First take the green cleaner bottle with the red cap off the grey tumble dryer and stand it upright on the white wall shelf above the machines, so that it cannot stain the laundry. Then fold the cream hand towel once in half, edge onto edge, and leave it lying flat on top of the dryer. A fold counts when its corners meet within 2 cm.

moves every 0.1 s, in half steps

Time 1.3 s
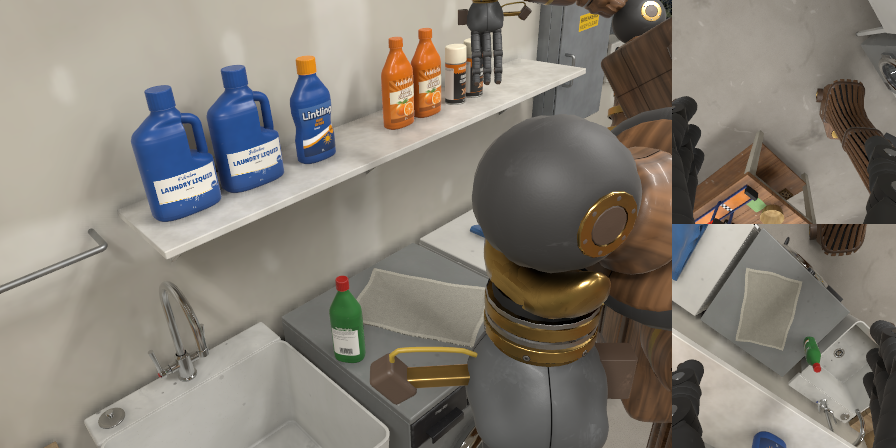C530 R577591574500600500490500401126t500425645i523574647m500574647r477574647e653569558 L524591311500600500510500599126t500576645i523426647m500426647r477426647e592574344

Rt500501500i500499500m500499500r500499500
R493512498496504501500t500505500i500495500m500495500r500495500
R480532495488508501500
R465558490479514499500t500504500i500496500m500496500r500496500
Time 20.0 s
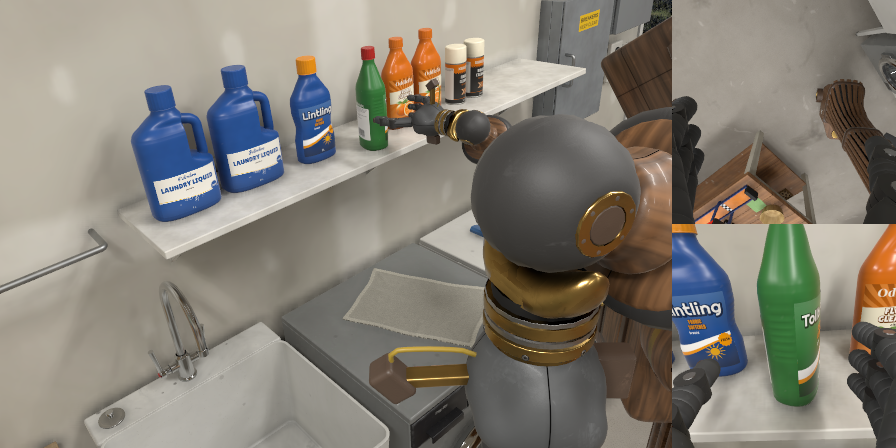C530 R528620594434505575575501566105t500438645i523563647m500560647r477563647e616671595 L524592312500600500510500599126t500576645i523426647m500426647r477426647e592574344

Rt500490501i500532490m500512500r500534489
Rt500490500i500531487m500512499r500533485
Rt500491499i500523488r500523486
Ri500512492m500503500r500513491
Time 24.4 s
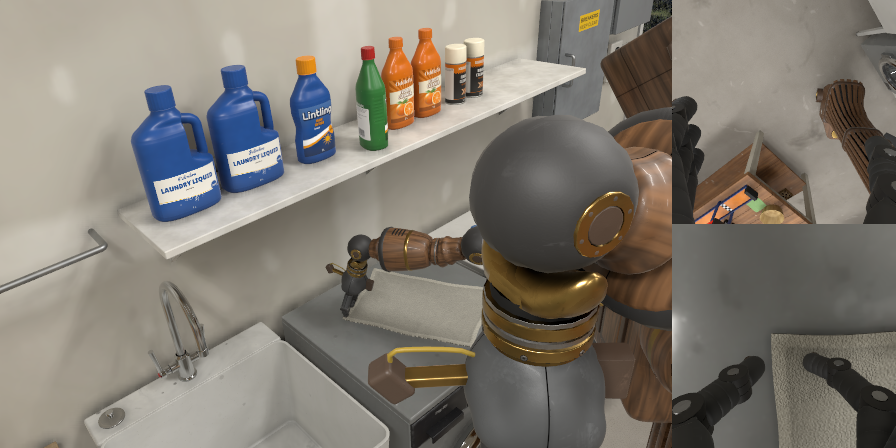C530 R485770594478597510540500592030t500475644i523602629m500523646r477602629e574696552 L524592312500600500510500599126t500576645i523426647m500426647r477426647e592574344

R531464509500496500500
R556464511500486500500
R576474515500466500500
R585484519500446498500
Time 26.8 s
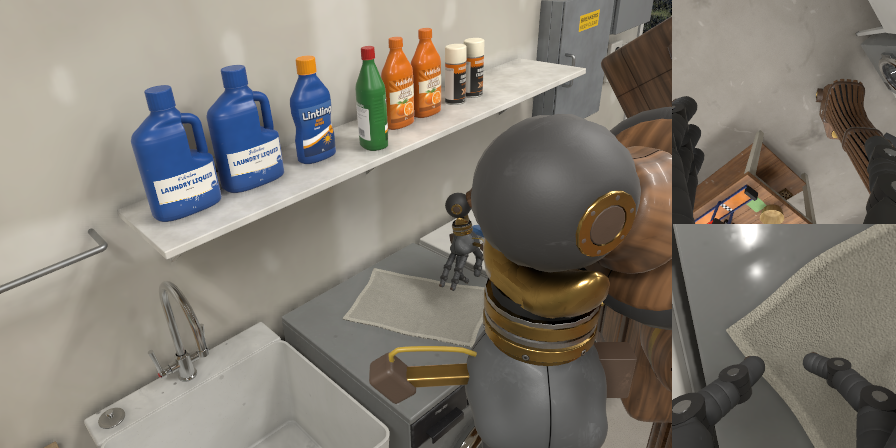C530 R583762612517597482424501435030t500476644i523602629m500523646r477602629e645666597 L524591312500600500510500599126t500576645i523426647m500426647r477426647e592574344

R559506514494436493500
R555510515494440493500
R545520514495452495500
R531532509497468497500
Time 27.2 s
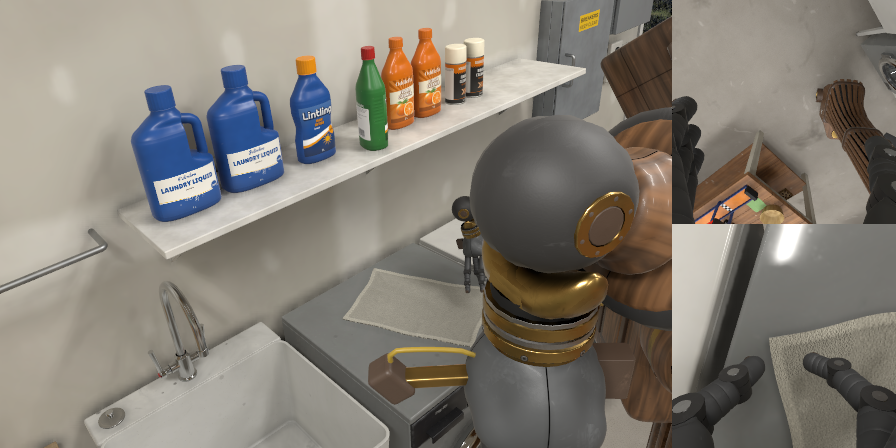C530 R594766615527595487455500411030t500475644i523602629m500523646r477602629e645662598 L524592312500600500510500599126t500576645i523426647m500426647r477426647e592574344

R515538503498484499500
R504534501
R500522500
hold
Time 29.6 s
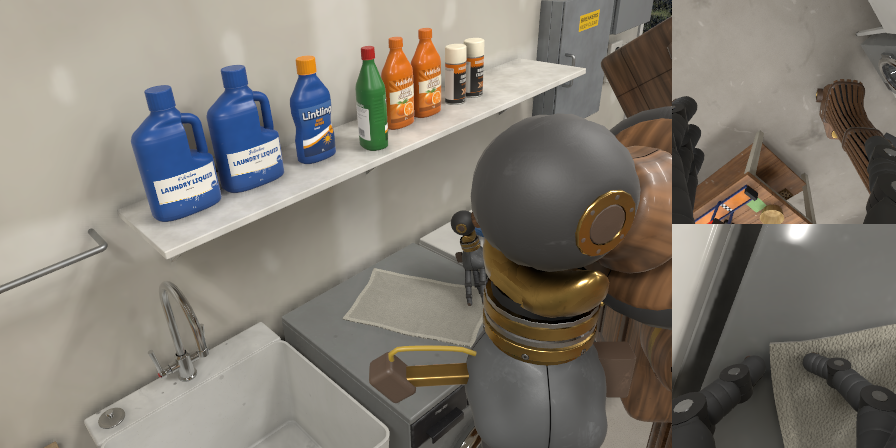C530 R593777616528595487459500409029t500476645i523602629m500523646r477602629e647685590 L524591312500600500510500599126t500576645i523426647m500426647r477426647e592574344

hold
Rt500502500m500499501
Rt500506500m500496501
Rm500495500
Rt500506500m500494500
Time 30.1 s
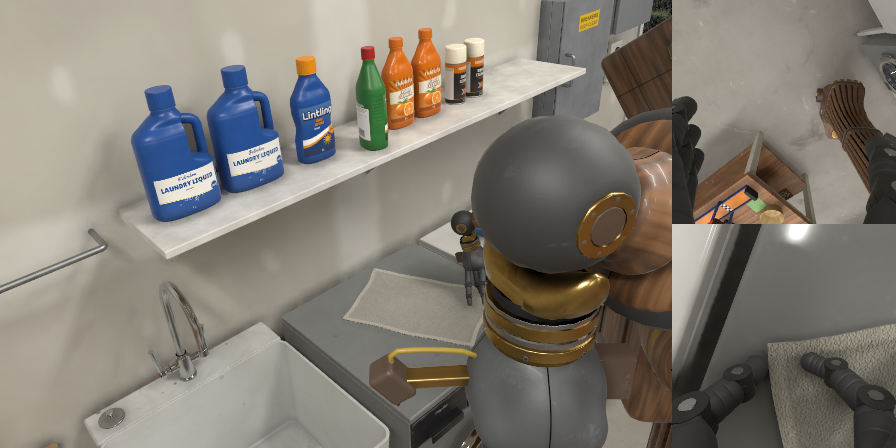C530 R593777616528595487459499409023t500479645i523602629m500520647r477602629e647685590 L524592311500600500510500599126t500576645i523426647m500426647r477426647e592574344

R502502501t500506500m500494500
Rt500506500m500495500
Rt500506500m500495500
Rt500506500m500495500
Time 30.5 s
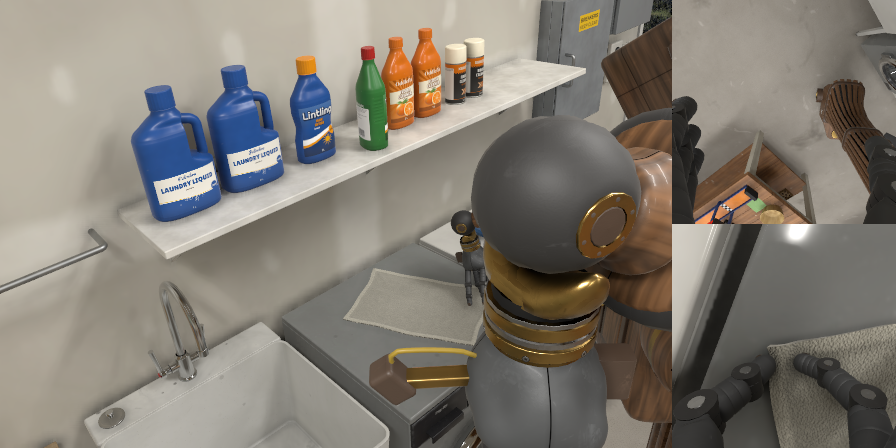C530 R593777616528595487459499409012t500485645i523602629m500515647r477602629e647684590 L524592311500600500510500599126t500576645i523426647m500426647r477426647e592574344

Rt500506500m500495500
R502504500t500506500m500495500
Rt500506499m500494499
Rt500507499m500498499
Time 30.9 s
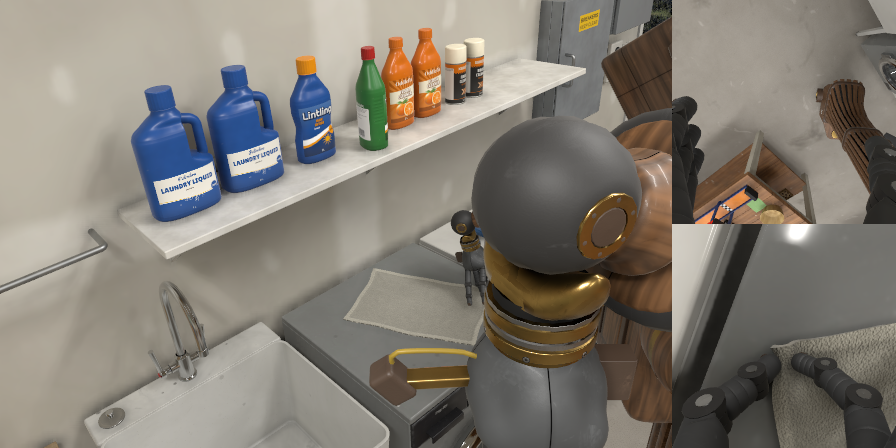C530 R593777616528595487459500409007t500489646i523602629m500513648r477602629e647684590 L524592311500600500510500599126t500576645i523426647m500426647r477426647e592574344

R502504501t500507497m500491496r500500501
R502502501t500511495i500498502m500483493r500498502
Rt500515492i500496504m500475488r500494505
Rt500515492i500494505m500475488r500494505
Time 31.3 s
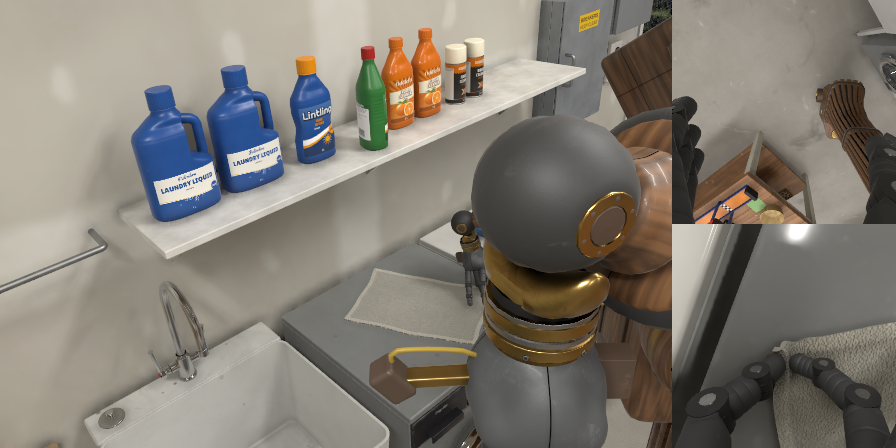C530 R593777616528595487459500409001t500492645i523601630m500511646r477601631e647684590 L524592312500600500510500599126t500576645i523426647m500426647r477426647e592574344

Ri500494505r500494505
Ri500494505r500494505
Ri500493505r500493505
R500500500i500493505r500493505
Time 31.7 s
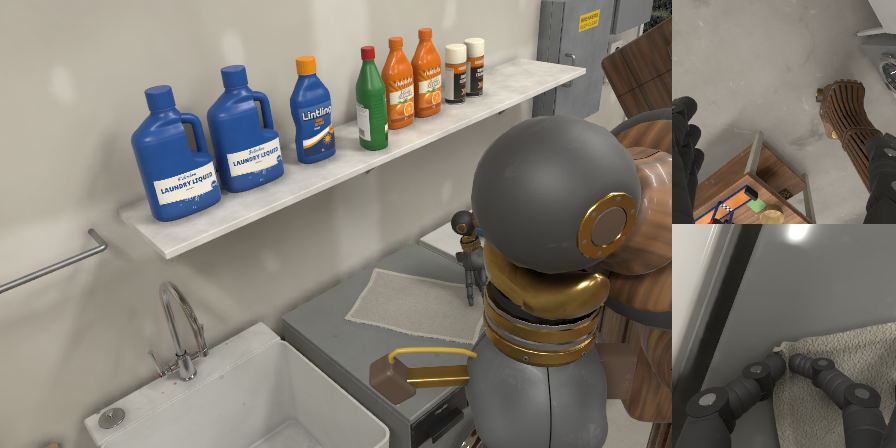C530 R593777616528595487459500409001t500492645i523594636m500511646r477594636e647684590 L524592311500600500510500599126t500576645i523426647m500426647r477426647e592574344

R499490494i500493504r500493504
R495476487499500502500i500493504r500493504
R490458478497500505500t500512494i500493504m500480491r500493504
R486440466495502505500t500508496i500493504m500487495r500493504
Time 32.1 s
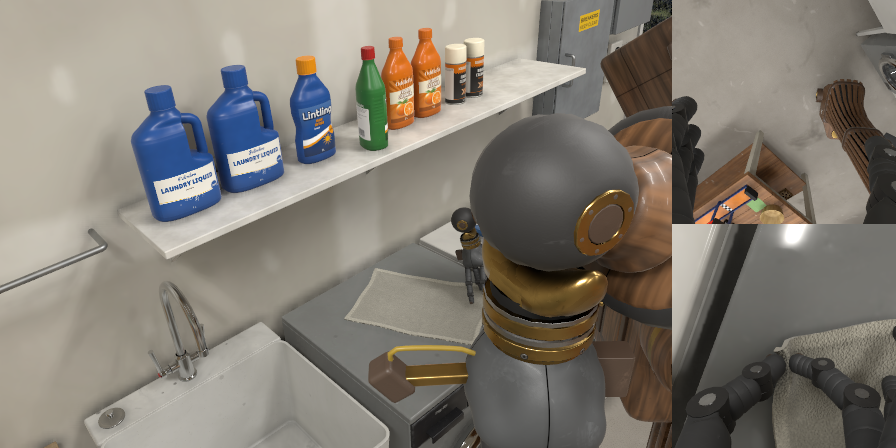C530 R592772613526596486459498409001t500492645i523586641m500511646r477585641e648677593 L524591312500600500510500599126t500576645i523426647m500426647r477426647e592574344

R482432453492500502500i500493504r500493504
R479430446491500496500t500510495i500494503m500484493
R475432440490500492500t500512494m500481491r500497501
R472436435490498492500t500513493m500479490e442414514
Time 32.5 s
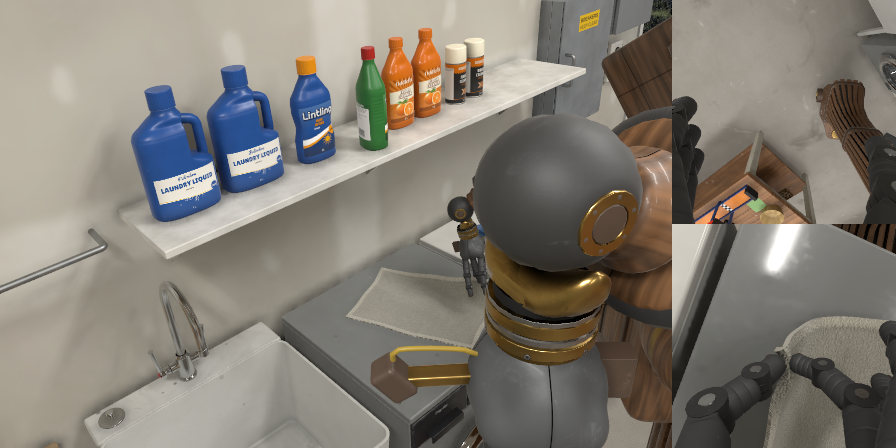C530 R588758602528594481459494409001t500492645i523579645m500511646r477579645e640653600 L524591312500600500510500599126t500576645i523426647m500426647r477426647e592574344

R471442431490498494500t500515492m500477488r500499500e465454507
R470452429m500476488e488482501
R476466436496500501500e494492501
R482478453497500503500t500511495i500499500m500483492r500499500e494492499
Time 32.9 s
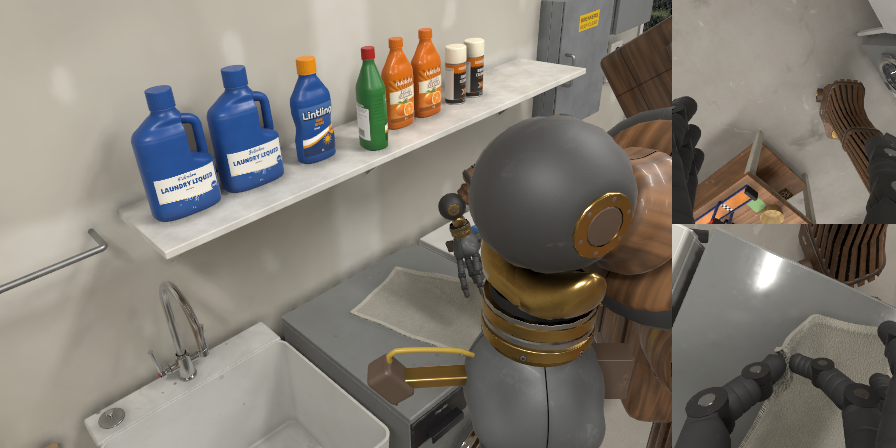C530 R582747587531593478460492409001t500492645i523578645m500511646r477578645e635646601 L524592312500600500510500599126t500576645i523426647m500426647r477426647e592574344

R489490470497500503500t500509496m500485494e494492499
Rt500507497m500488496e496494501
hold
hold
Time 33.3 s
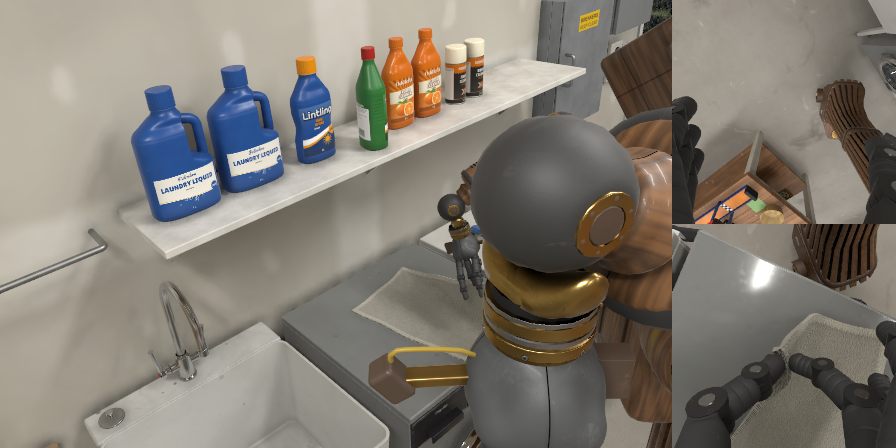C530 R580746583530593477460490409002t500492645i523577645m500511647r477577645e634644601 L524592312500600500510500599126t500576645i523426647m500426647r477426647e592574344

Rm500488495
hold
hold
hold
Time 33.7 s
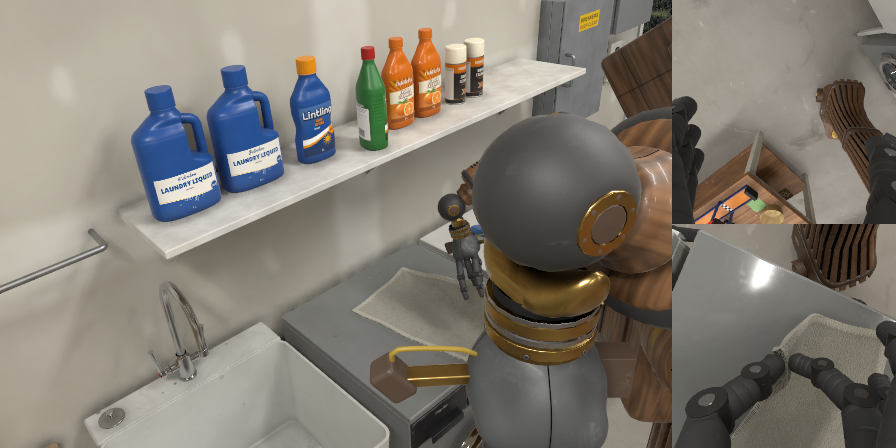C530 R580746583530593476460490409002t500492645i523577645m500511647r477577645e634645601 L524591312500600500510500599126t500576645i523426647m500426647r477426647e592574344

Re510514500
R502500500r500501500
hold
R502498500
